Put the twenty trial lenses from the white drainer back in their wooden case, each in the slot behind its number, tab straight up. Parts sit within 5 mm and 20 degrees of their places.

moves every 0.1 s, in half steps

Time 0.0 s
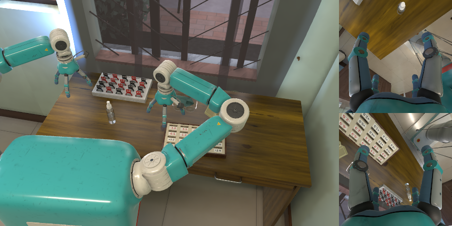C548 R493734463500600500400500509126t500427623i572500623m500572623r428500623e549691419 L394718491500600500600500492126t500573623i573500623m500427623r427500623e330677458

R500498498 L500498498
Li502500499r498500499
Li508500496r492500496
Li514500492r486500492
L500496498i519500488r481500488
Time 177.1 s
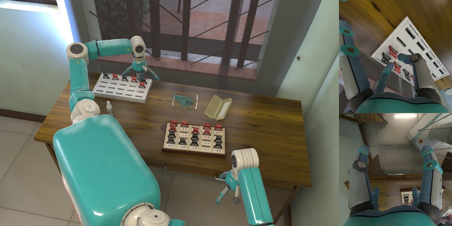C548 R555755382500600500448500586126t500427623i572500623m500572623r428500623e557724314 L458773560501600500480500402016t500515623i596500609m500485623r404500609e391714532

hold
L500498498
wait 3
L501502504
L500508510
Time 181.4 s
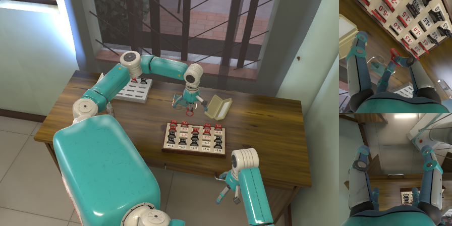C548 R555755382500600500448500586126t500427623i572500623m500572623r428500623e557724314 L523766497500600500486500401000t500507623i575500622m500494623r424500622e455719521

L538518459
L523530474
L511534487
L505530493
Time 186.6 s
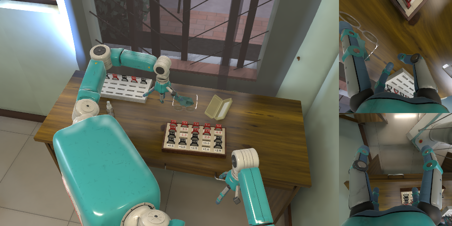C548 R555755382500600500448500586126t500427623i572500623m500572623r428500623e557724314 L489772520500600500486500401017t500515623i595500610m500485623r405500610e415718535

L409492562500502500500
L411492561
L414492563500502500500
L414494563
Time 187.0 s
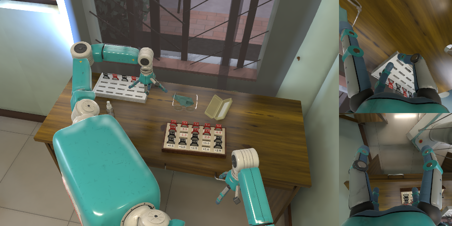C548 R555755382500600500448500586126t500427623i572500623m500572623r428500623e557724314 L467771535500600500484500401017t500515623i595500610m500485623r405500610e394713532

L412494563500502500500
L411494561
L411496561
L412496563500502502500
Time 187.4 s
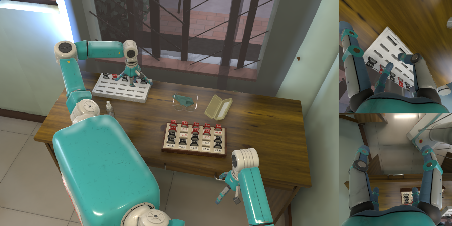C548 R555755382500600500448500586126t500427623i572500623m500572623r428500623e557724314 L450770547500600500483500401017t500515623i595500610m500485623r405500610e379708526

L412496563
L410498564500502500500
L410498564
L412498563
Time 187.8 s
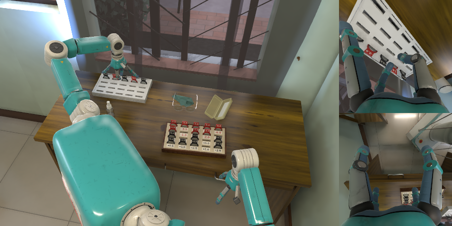C548 R555755382500600500448500586126t500427623i572500623m500572623r428500623e557724314 L428770563500600500481500402017t500515623i595500610m500485623r405500610e371703520

L415498560500502500500
L422500555
L431500549
L443502538
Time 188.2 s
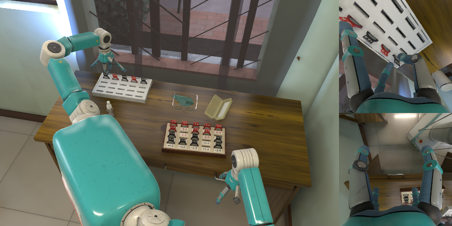C548 R555755382500600500448500586126t500427623i572500623m500572623r428500623e557724314 L411771575500600499481499402017t500515623i595500610m500485623r405500610e369702518

L457504528
L473510518
L488512509
L495506503
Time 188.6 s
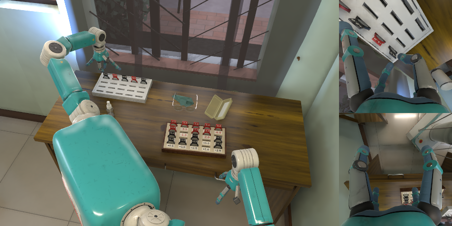C548 R555755382500600500448500586126t500427623i572500623m500572623r428500623e557724314 L405773580500600499480499402017t500515623i595500610m500485623r405500610e370703519

L498500500
hold
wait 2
L501504506
L503510512500502500500
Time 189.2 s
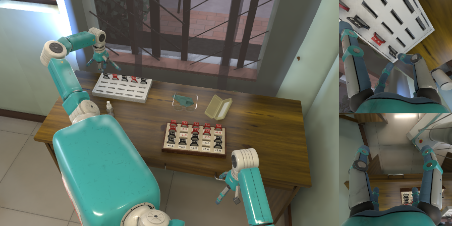C548 R555755382500600500448500586126t500427623i572500623m500572623r428500623e557724314 L405773580500600500480500402017t500515623i595500610m500485623r405500610e370703520

L501520514
L500526510t500495500i502500498m500504500r498500498
L499530506t500494500m500505500
L500532502t500494500m500505500
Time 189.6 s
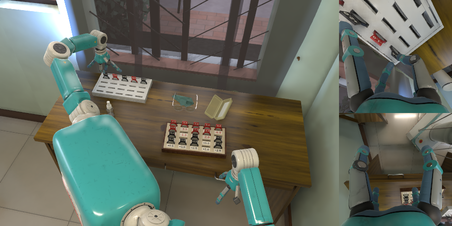C548 R555755382500600500448500586126t500427623i572500623m500572623r428500623e557724314 L405778583500600499480499402013t500513624i595500610m500486623r406500610e372706522

L500526500t500494500i502500498m500505500
L498516498t500494500m500505500
L498506498t500494500m500506500
Lt500498499m500502499
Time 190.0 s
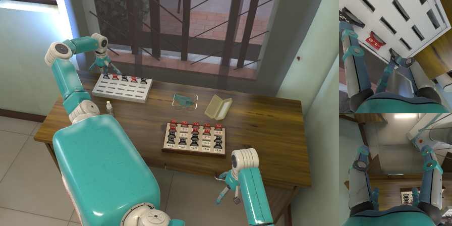C548 R555755382500600500448500586126t500427623i572500623m500572623r428500623e557724314 L405784583500600499480499402001t500506624i594500610m500491624r406500610e373707523

Lt500496497i501500499m500507496r499500499
Lt500493494i498500501m500512492r502500502
Lt500493495i495500504m500511493r505500504
Lt500492496i495500504m500511494r506500505
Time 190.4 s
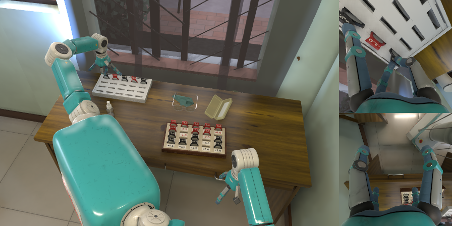C548 R555755382500600500448500586126t500427623i572500623m500572623r428500623e557724314 L405784583500600500480500402000t500506623i590500614m500493623r408500612e373707523

L500494500i496500503m500510495r506500504
L500486500i497500502r505500503
L500470500m500511494r504500503
L500452498t500493496r506500503
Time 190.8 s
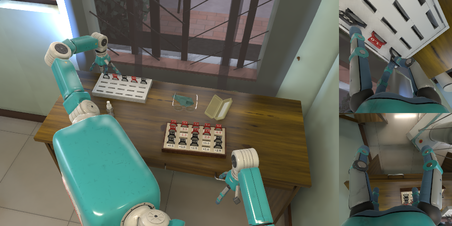C548 R555755382500600500448500586126t500427623i572500623m500572623r428500623e557724314 L406781583500600500480500402000t500505623i584500618m500492623r414500617e373706522

L503440495
L512430489r503500501
L524430478r504500502
L539442464i502500499r505500502e490492490
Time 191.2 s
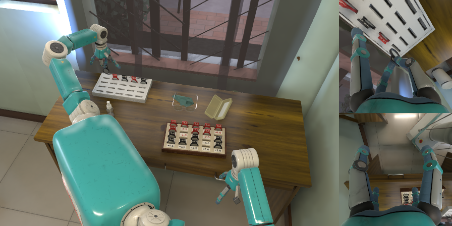C548 R555755382500600500448500586126t500427623i572500623m500572623r428500623e557724314 L408767581500600500480500402000t500505623i583500619m500492623r420500620e371703520

L557454452500498500500e492498494
L571466441
L579476433
L584482428
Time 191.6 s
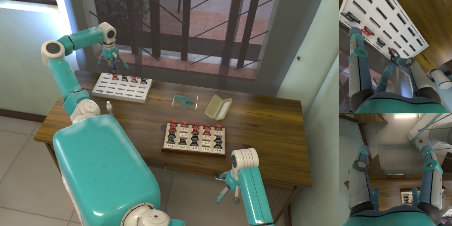C548 R555755382500600500448500586126t500427623i572500623m500572623r428500623e557724314 L423760569500600500481500402000t500505623i585500618m500492623r425500621e370703519

L584488428500498500500
L584490429
L584492429
L584494429
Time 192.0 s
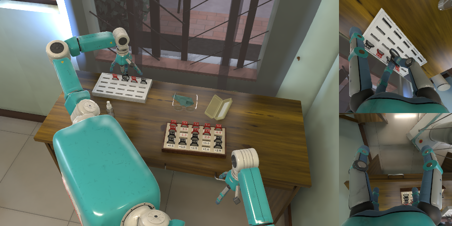C548 R555755382500600500448500586126t500427623i572500623m500572623r428500623e557724314 L439758555500600500481500402000t500505623i585500618m500492623r425500621e376705523

L584496429500498500500
L582496430
L582498430500498498500e566516528
L584498428500498498500e576514526
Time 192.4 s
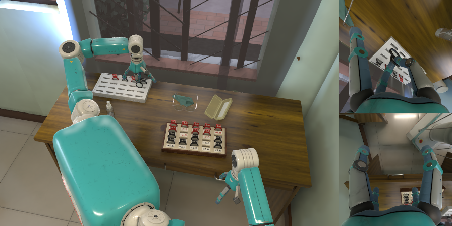C548 R555755382500600500448500586126t500427623i572500623m500572623r428500623e557724314 L460758538500600500483500402000t500505623i585500618m500492623r425500621e388709530

L584496428e583518524
L582498430500498500500e590516518
L582498430
L584498428500498500500
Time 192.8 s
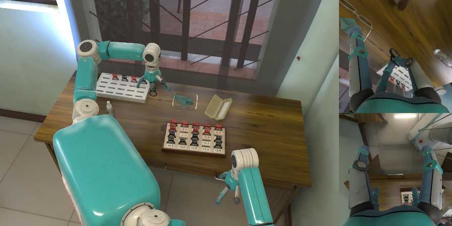C548 R555755382500600500448500586126t500427623i572500623m500572623r428500623e557725314 L476758524500600500484500401000t500505623i585500618m500492623r425500621e408713534

L584498429
L584500429500498498500
L584500429
L582502430
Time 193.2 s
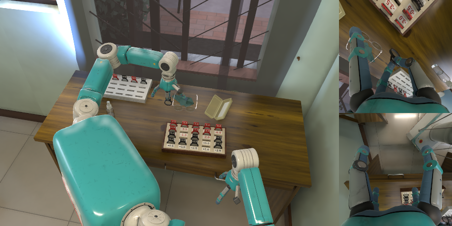C548 R555755382500600500448500586126t500427623i572500623m500572623r428500623e557724314 L497758507500600500485500401000t500505623i585500618m500492623r425500621e430716532

L582502430500498500500
L584504428
L582506430500498498500
L582508430
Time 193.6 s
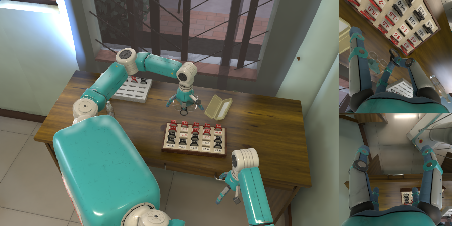C548 R555755382500600500448500586126t500427623i572500623m500572623r428500623e557724314 L516760491499600500486500401000t500505623i585500618m500492623r425500621e452717523

L582512430
L582516430502498498500
L574520436
L561526445
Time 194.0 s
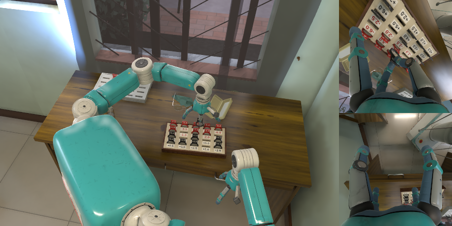C548 R555755382500600500448500586126t500427623i572500623m500572623r428500623e557724314 L534764477500600500488500401000t500505623i585500618m500492623r425500621e469719509

L544532461
L529540475
L513540487500500500500
L505534495
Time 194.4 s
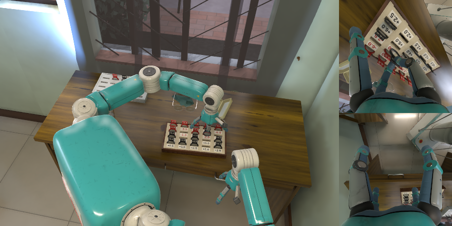C548 R555755382500600500448500586126t500427623i572500623m500572623r428500623e557724314 L541772470500600500488500401000t500505623i585500618m500492623r425500621e475723501

L500520498
L498508498
hold
hold
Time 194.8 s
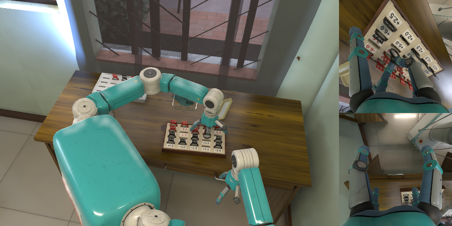C548 R555755382500600500448500586126t500427623i572500623m500572623r428500623e557724314 L541776470500600500488500401000t500505623i585500618m500492623r425500621e475725501

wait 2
L498498498
L498502498t500494497m500512493
L499506496
L499508496
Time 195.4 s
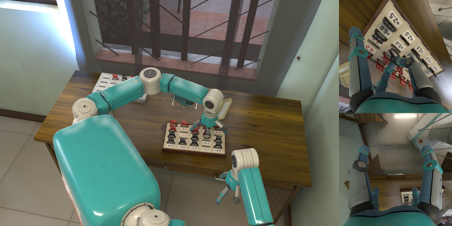C548 R555755382500600500448500586126t500427623i572500623m500572623r428500623e557724314 L541777470500600500488500401000t500505624i585500618m500492623r425500621e475726501

L498508498
L498510500
L498510500
L498508498
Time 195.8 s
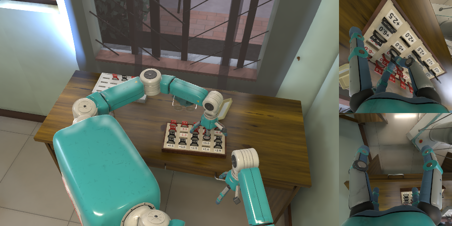C548 R555755382500600500448500586126t500427623i572500623m500572623r428500623e557724314 L541779470500600500488500401000t500505624i585500618m500493623r425500621e475727501

L498508498
L498496500
hold
hold
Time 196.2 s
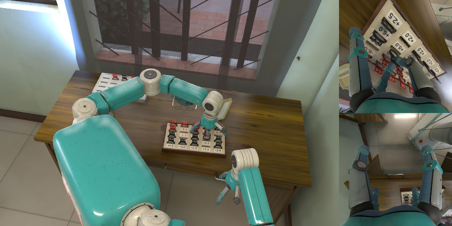C548 R555755382500600500448500586126t500427623i572500623m500572623r428500623e557725314 L541779470500600500488500401000t500506624i585500618m500493623r425500621e475727501

hold
Lt500492496m500510495
hold
hold
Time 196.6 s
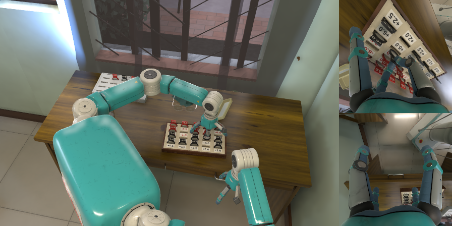C548 R555755382500600500448500586126t500427623i572500623m500572623r428500623e557724314 L541779470500600500488500401000t500505624i585500618m500493623r425500621e475727501

L498492498
L500486498
L500480498
L498480498
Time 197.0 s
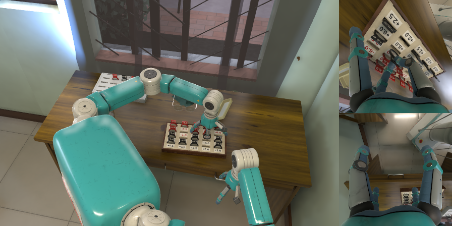C548 R555755382500600500448500586126t500427623i572500623m500572623r428500623e557724314 L541777470500600500488500401000t500505624i585500618m500492623r425500621e476726501

L498486500
hold
hold
hold
L499498496
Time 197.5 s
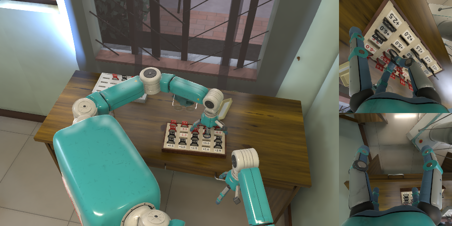C548 R555755382500600500448500586126t500427623i572500623m500572623r428500623e557724314 L541776470500600500488500401000t500505624i585500618m500492623r425500621e475725501

L499502494
L499504494
L499504496
L500506498
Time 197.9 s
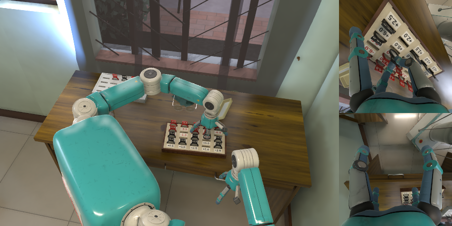C548 R555755382500600500448500586126t500427623i572500623m500572623r428500623e557724314 L541777469500600500488500401000t500505624i585500618m500492623r425500621e476726501

L498508498
L498510498
L498508500
L498508500
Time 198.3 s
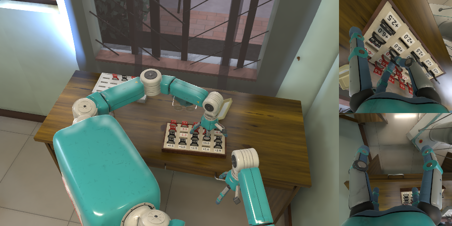C548 R555755382500600500448500586126t500427623i572500623m500572623r428500623e557724314 L541779469500600500488500401000t500505624i585500618m500492623r425500621e476727501

L498508500
L498510498
L500508498
L500508500
